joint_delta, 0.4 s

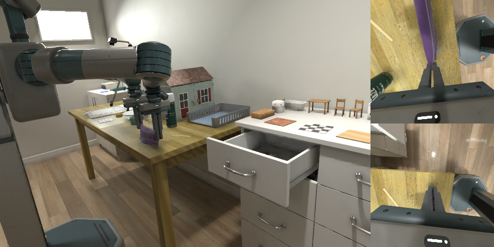R joints 88 58 -105 126 -101 77 -16, 473 -295 142, 0 0 -100, -100 9 0, 4. L joints 83 10 -97 106 81 -84 1, 495 -53 142, 0 0 -100, -100 9 0, 7. Torso joints 667. Base. Camera -23 -1204 484, 56 78 -27, 79 -60 -9

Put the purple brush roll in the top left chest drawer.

R528500543546550549786501 L543469531339565482113500 B500500500
